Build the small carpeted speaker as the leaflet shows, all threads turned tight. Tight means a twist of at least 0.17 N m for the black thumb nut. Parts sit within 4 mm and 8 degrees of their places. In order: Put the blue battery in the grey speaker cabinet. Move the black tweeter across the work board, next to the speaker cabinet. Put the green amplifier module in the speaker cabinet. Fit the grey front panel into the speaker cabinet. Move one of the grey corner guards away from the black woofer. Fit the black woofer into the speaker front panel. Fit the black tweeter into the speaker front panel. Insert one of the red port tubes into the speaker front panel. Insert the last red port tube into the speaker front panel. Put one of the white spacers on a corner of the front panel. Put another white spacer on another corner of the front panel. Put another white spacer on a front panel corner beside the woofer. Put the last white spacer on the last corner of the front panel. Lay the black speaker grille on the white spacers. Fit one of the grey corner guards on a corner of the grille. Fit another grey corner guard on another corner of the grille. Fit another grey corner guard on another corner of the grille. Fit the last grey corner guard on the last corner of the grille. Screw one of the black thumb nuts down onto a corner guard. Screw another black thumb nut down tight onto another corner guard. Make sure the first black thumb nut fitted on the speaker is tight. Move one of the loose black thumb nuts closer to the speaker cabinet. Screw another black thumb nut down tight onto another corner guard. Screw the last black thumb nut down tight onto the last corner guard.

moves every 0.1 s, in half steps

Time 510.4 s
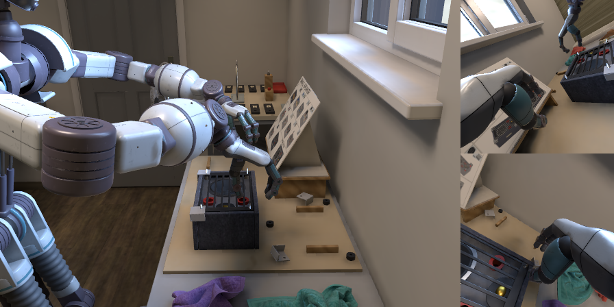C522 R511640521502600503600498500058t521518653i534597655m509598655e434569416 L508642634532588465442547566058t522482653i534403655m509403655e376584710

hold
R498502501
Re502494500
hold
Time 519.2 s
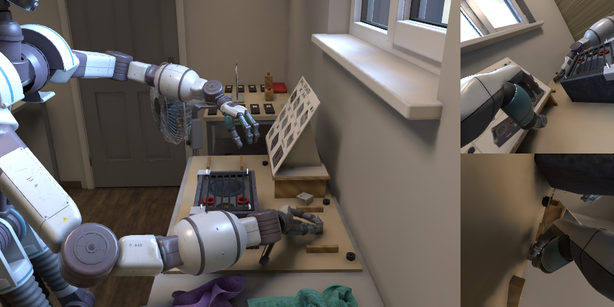C522 R557677535590536524475498597000t521548653i534567654m509567654e419638444 L508642634532588465442547566058t522482653i534403655m509403655e376584710

Rt500499500i500500499m500500501
Ri500501500m500501500
hold
Rt500500499i500501500m500502499
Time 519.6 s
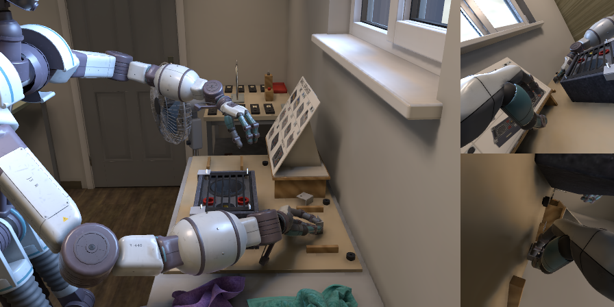C522 R557677535590536524475499597002t521546653i534568654m509569654e419638444 L508642634532588465442547566058t522482653i534403655m509403655e376584710

Rt500499500i500502500m500502500
Rt500494500i500506500m500506500
Rt500491500i500510500m500509500
Rt501489500i500512500m500511500
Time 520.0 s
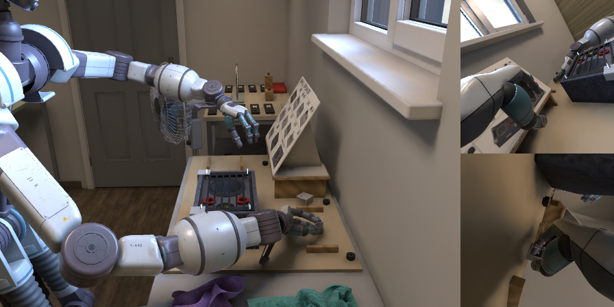C522 R557677535590536524475499597016t521539653i534576654m509576654e419638444 L508642634532588465442547566058t522482653i534403655m509403655e376584710

Rt501489501i500512501m500512501
Rt500488501i500511501m500512501
Rt500488500i500511500m500511500
Rt500488500i500511500m500511500
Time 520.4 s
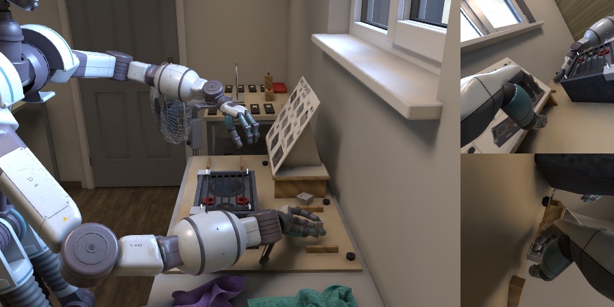C522 R557677535590536524475499597045t521525653i534590655m509591654e419638444 L508642634532588465442547566058t522482653i534403655m509403655e376584710

Ri500509500m500508500
hold
hold
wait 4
R498500500
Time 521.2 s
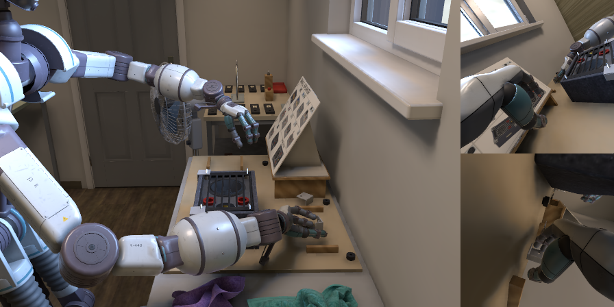C522 R557677535590536524475499597058t521519654i534597655m509597654e419638444 L508642634532588465442547566058t522482653i534403655m509403655e376584710

hold
R492496498
R484494498
R475490494
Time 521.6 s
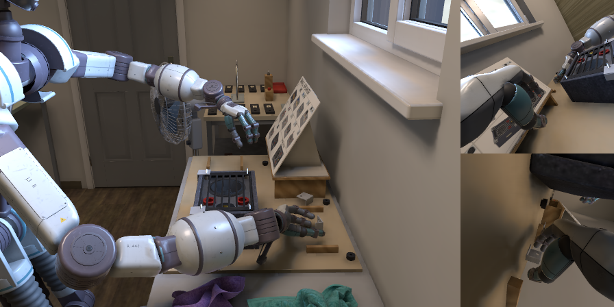C522 R555676535590536524475499597058t521519654i534597655m509597654e418638442 L508642634532588465442547566058t522482653i534403655m509403655e376584710

R467488492e482492463
R473470491501502502500e496470451
R486448497502508507500
R500442500501514511500e534422453
